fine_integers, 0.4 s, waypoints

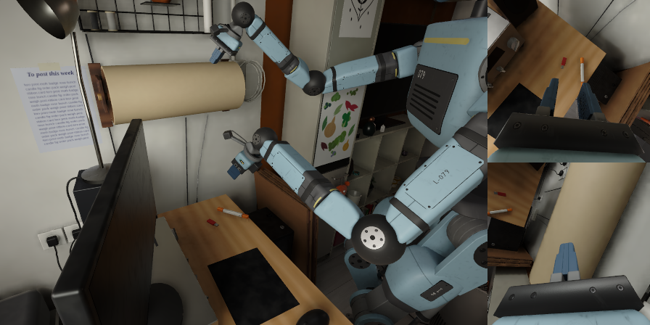R 808 -74 614, 59 3 -80, 80 -6 59, 0. L 675 107 271, 57 -20 -80, -32 -95 1, 35. Camera 460 885 694, 21 -87 -43, -97 -24 1
80830,-7388,61352,19218,18216,6609,0,67517,10651,27090,28398,-4582,9509,3493

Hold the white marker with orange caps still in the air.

83623,-7209,62271,15713,19200,2571,0,71979,3865,14818,29153,-2914,6810,3493
